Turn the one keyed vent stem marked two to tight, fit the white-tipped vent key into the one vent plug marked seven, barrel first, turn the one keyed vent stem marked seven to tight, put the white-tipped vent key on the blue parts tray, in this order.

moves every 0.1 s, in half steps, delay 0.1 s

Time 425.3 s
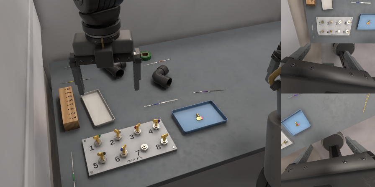C540 R605603385500600500599500510110e656501355 L483584353500600500599500510110e540488328

hold
B500500494
B500500479
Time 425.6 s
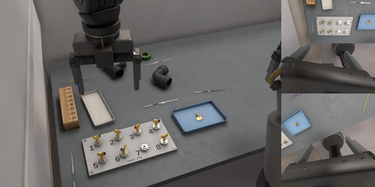C540 R606603385500600500600500510110e656501355 L483584354500600500600500510110e541488328

R502500500 L502500502 B500500461
R506500502 L506498504 B500500450
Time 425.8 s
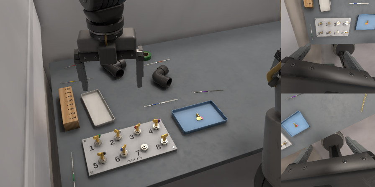C540 R611603386500600500600500504110e660501353 L487584361500600500600500505110e544488332

B500500450
B500500460
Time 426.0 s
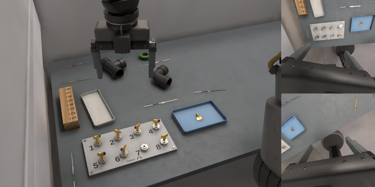C540 R621603386500600500600500497110e667501349 L495584372500600500600500497110e549488338

B500500478
L494502496
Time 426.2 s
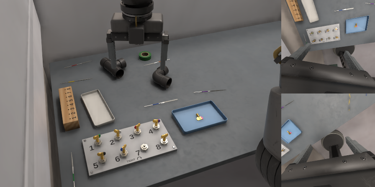C540 R626603386500600500600500493110e670501347 L500584376500600500600500493110e552488341

R492500498 L492502496
hold
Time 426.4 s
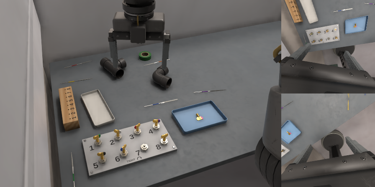C540 R625603386500600500600500493110e670501347 L499584376500600500600500493110e552488341

hold
hold
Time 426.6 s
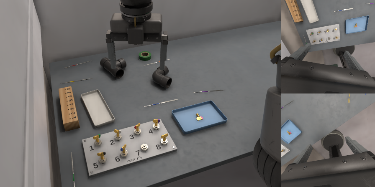C540 R625603386500600500600500493110e670501347 L499584376500600500600500493110e551488341

hold
hold
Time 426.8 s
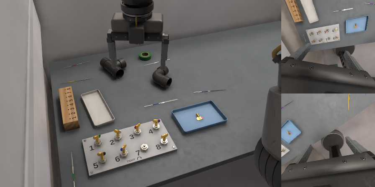C540 R625603386500600500600500493110e670501347 L499584376500600500600500493110e551488341

L492514500500512500460
L486528501500526500460
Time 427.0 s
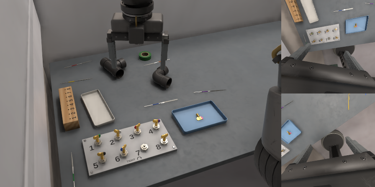C540 R625603386500600500600500493110e670501347 L498585376500600500600500491110e551488341

L478546503500542500460
L472560503500554500460
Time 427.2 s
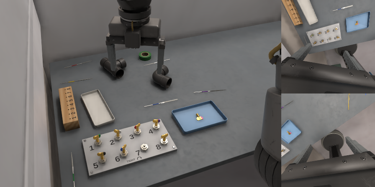C540 R625603386500600500600500493110e670501347 L496589376500600500597500477091e549491345

L466574500500566500460
L464582502500572500460
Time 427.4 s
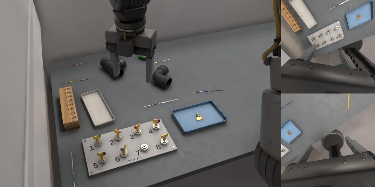C540 R625603386500600500600500493110e670501347 L493596376500600500590500456063e546495350

L466586502500576500460
L468586502500576500472e455556552
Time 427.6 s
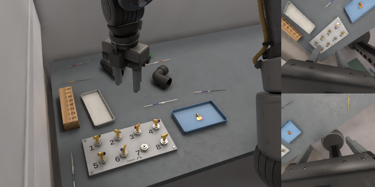C540 R625603386500600500600500493110e670501347 L490605376500600500576499435034e541500356

L470586501502578500500
L472586501502578500500
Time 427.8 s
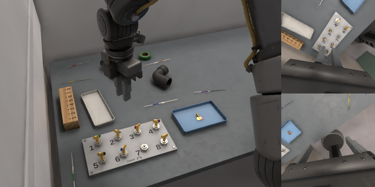C540 R625603386500600500600500493110e670501347 L487613377501600500556499417020e537506361

L474588501502578502500
L478588503500576502500
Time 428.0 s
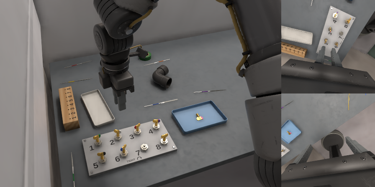C540 R625603386500600500600500493110e670501347 L484622377500600500531500405020e533513366

L484582501500570500500
L490570502500560500500
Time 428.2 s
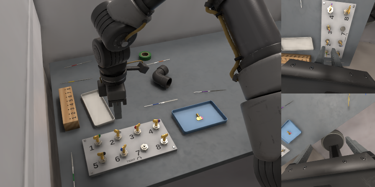C540 R625603386500600500600500493110e670501347 L482631377500600499507499400020e530521371

L496554498502542500500
L498538498502526500500
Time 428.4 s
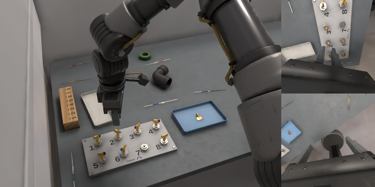C540 R625603386500600500600500493110e670501347 L481637377500600500490500400020e529526373

L500522500502512500500
L500510500
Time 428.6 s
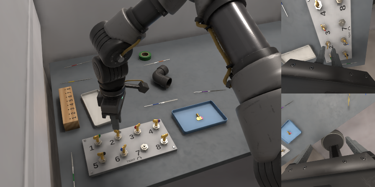C540 R625603386500600500600500493110e670501347 L481640377500600500485500401020e528528374

hold
hold
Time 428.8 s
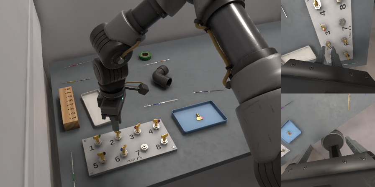C540 R625603386500600500600500493110e670501347 L481640377500600500485501401020e528528375

hold
L502508500e496502500
L502516500e494508502
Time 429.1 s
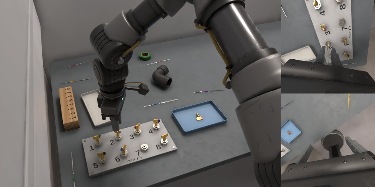C540 R625603386500600500600500493110e670501347 L481640377500600500485501401020e528528375

L502524498e494516506
L500526498e498520510
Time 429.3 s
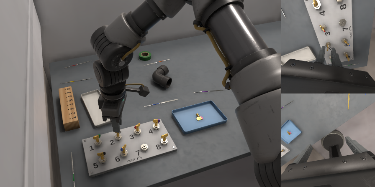C540 R625603386500600500600500493110e670501347 L481643377500600500485500401020e527530375

L502526500e496518508
L502520500
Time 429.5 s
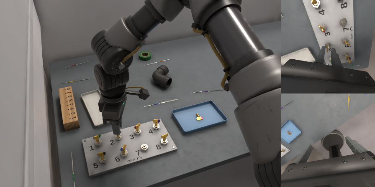C540 R625603386500600500600500493110e670501347 L482646377500600500485500401020e526532376

L500512500
L500506498500500500480
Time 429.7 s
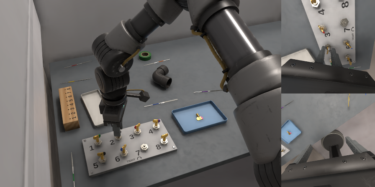C540 R625603386500600500600500493110e670501347 L482647377500600500485500401020e526533376

hold
hold
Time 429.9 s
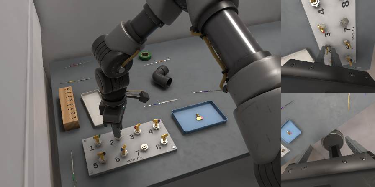C540 R625603386500600500600500493110e670501347 L482647377500600500485500401015e526533376

L500500500
hold
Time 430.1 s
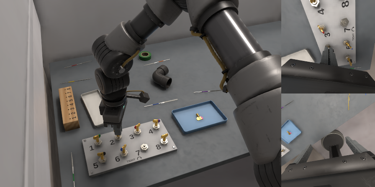C540 R625603386500600500600500493110e670501347 L482647377500600500485500401002e526533376

hold
L500500500500504500500
L500500500500520500500
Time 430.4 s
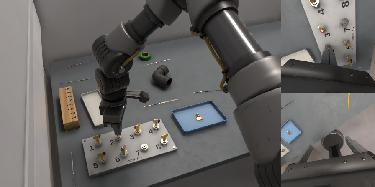C540 R625603386500600500600500493110e670501347 L482647377500600500485500401002e526533376

L500500500500542500500
L500502500500570502500
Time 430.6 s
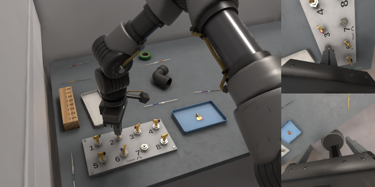C540 R625603386500600500600500493110e670501347 L482647377501600500476500403002e526534377

L498502498500594502500
L498502498500610500500e511520513
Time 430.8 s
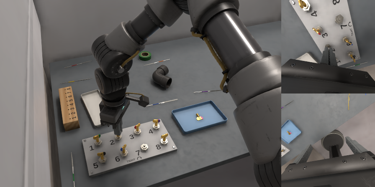C540 R625603386500600500600500493110e670501347 L482647376500600500452500412002e528536378

L498502500500618500500
L498502500500620500500
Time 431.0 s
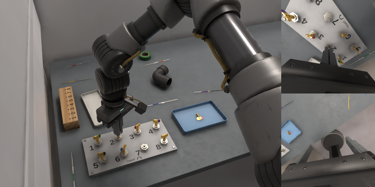C540 R625603386500600500600500493110e670501348 L481647376500600500422500437002e529538379

L498502500500614500500
L500502500500600500500e508518508
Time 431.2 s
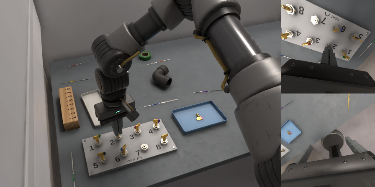C540 R625603386500600500600500493110e670501348 L481647376500600500404500473002e530541381

L500502500500582500500
L500502500500560500500
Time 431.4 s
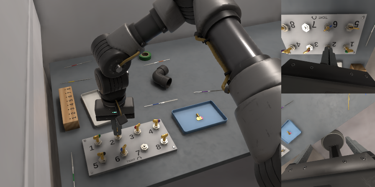C540 R625603386500600500600500493110e669501348 L481647376500600500400500505002e531542381

L502502500500542498500
L502502500500526498500
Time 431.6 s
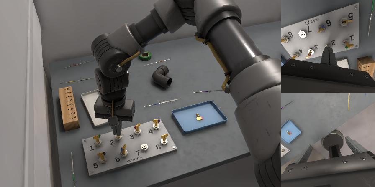C540 R625603386500600500600500493110e669501348 L481647376500600500403500524002e532543382

L502502500500516500500
L502502500500510500500
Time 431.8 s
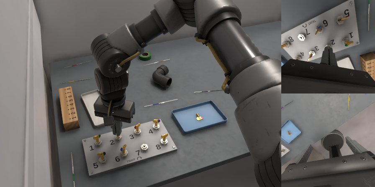C540 R625603386500600500600500493110e669501348 L481647376500600500405500530002e532543382

hold
hold
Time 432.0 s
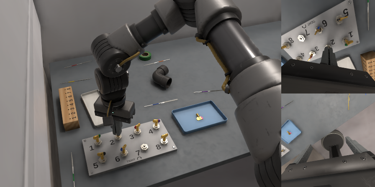C540 R625603386500600500600500493110e669501348 L481647376500600500405500532002e532543382

L502500500500490500500
L502500500500476500500
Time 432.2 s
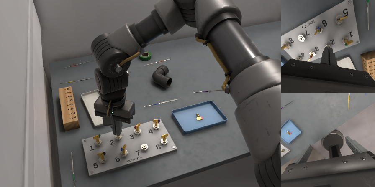C540 R625603386500600500600500493110e669501348 L481647376500600500405500532002e532543382

L502496500500478498500
L502492500
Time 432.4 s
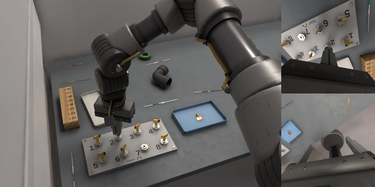C540 R625603386500600500600500493110e669501348 L481647376500600500403500523002e532543382

L500486500
L502478498
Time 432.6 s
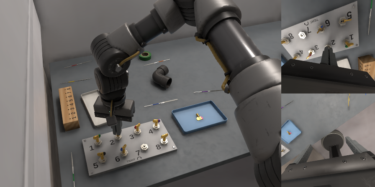C540 R625603386500600500600500493110e670501348 L481647376500600500402500521002e531542381

L510466495500498500500
L525456489500496500500
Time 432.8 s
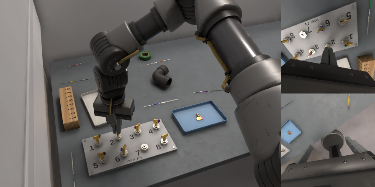C540 R625603386500600500600500493110e670501348 L481644376501600500402500521002e532539381

L551460474500494500500
L576472462500492500500e564462497
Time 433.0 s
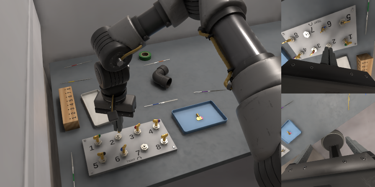C540 R625603386500600500600500493110e669501348 L484640375500600500402500519002e537536380

L586486456500492500500
L576496462498492500500
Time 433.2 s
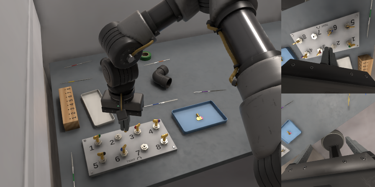C540 R625603386500600500600500493110e669501348 L492638371500600501401500516002e544532380

L553502473498494500500
L533504484
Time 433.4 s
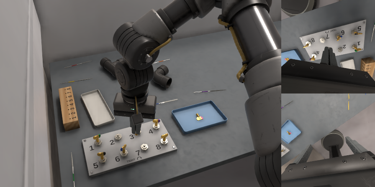C540 R625603386500600500600500493110e669501348 L499637367500600500401500513002e548532381

L516502491
hold
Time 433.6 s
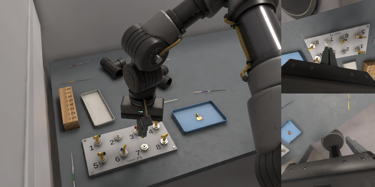C540 R625603386500600500600500493110e669501348 L502638366500600500401500513002e550532381

hold
hold
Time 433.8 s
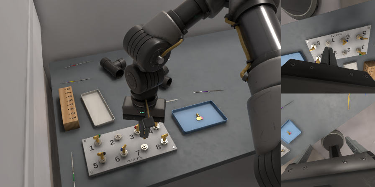C540 R625603386500600500600500493110e669501348 L502638365500600500401500513002e550532381

L500510502500506500500
L498522502500516500500
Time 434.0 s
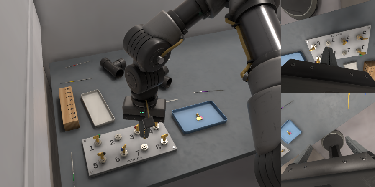C540 R625603386500600500600500493110e670501348 L502638365500600500401500514002e550533381

L498530500500522500500
L500530500500522500500
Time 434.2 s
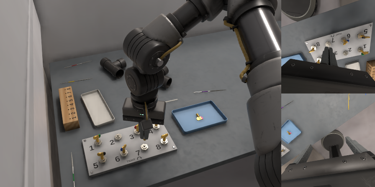C540 R625603386500600500600500493110e670501348 L502641366500600500402500522002e549535382

L500524500500518500500
L500516500500512500500
